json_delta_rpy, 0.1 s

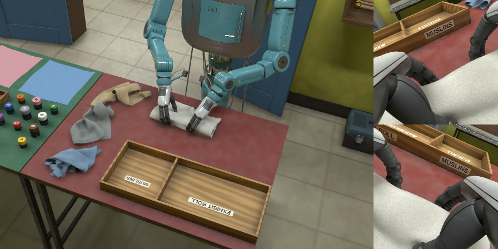R 522 -89 781, 6 37 -93, 100 -6 4, 61, tips 16 7 124, 21 83 126, 4 84 125. L 527 5 780, 1 -37 -93, -100 6 -4, 59, tips 16 -10 124, 21 -84 126, 4 -85 125. Base. Camera 1761 282 2025, -69 -17 -70, -29 95 6

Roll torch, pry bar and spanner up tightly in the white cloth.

{"right": {"position": {"x": 0.2, "y": 0.3, "z": 0.9}, "grip": 0.48, "thumb": {"thumb_x": 0.1, "thumb_y": 1.5, "thumb_z": -0.5}, "index": {"index_x": 0.4, "index_y": -1.5, "index_z": -0.7}, "middle": {"middle_x": 0.1, "middle_y": -0.5, "middle_z": -0.9}}, "left": {"position": {"x": 0.0, "y": 0.1, "z": 1.7}, "grip": 0.45, "thumb": {"thumb_x": 0.0, "thumb_y": -1.5, "thumb_z": -0.2}, "index": {"index_x": 0.3, "index_y": 1.0, "index_z": -0.4}}}
